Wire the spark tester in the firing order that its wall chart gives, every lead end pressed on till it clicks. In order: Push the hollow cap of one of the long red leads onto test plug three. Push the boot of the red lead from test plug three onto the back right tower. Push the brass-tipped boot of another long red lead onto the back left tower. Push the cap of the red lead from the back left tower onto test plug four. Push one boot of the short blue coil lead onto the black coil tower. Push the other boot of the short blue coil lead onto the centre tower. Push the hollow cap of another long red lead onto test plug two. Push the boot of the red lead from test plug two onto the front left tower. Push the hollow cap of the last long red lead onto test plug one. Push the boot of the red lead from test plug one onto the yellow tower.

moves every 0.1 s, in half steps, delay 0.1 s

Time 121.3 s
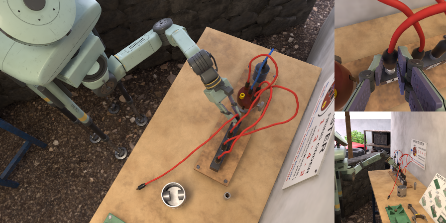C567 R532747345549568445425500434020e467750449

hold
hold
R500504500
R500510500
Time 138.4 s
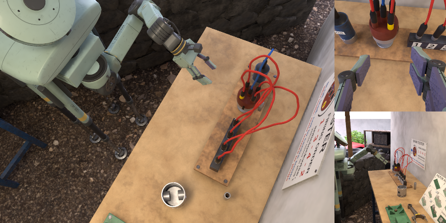C567 R510730381565569469459498409060e442737471

done
